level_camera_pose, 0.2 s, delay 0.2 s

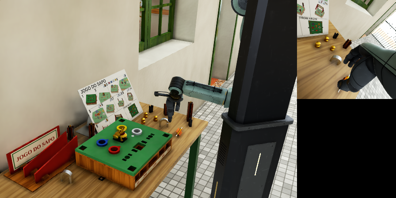R 146 736 1382, -1 100 0, 10 0 99, 56, tips 19 18 149, 31 94 150, 8 94 150, -14 48 80. Base. Camera 857, 2 42 91, 100 -4 0
R537684595499600500510500599056t500500500i500500500m500500500r500500500 B500500500

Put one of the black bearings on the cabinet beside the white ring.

R549686605500600500558500581057m500499500r500501500
